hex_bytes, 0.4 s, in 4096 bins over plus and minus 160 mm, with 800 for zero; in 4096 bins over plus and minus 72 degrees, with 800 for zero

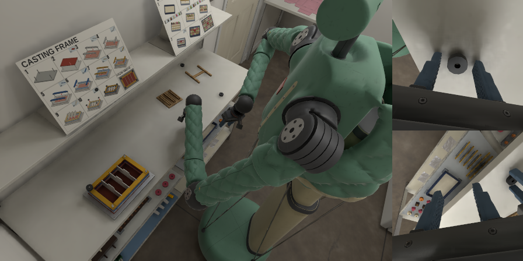R 289 1094 938, -24 96 16, -91 -17 -38, 45. L 100 1187 972, 0 100 0, -50 0 87, 48. Base. Camera 2027, 9 78 62, 99 -12 0

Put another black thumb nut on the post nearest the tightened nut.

8008008008008008009817FE7FF7FE804801800FFC800800800
